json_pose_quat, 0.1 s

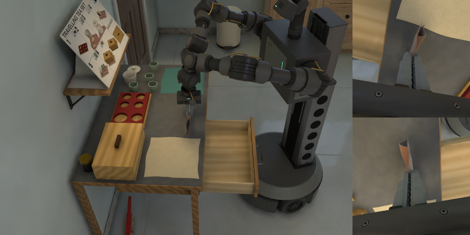R 560 -53 907, 0 1 -100, -96 29 0, 2. L 604 101 907, 0 1 -100, 96 -28 -1, 2. Base. Camera 917 1357 2083, -14 -72 -68, -97 25 -6
{"right": {"position": [0.560, -0.053, 0.907], "rotation": [0.002, -0.598, 0.802, 0.002], "gripper": 0.002}, "left": {"position": [0.604, 0.101, 0.907], "rotation": [0.004, -0.801, -0.599, 0.000], "gripper": 0.002}, "base": [0.000, 0.000, 0.000]}

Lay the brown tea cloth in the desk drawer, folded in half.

{"right": {"position": [0.560, -0.052, 0.907], "rotation": [-0.001, -0.601, 0.799, -0.003], "gripper": 0.005}, "left": {"position": [0.604, 0.102, 0.908], "rotation": [0.003, -0.801, -0.599, 0.000], "gripper": 0.005}, "base": [0.000, 0.000, 0.097]}
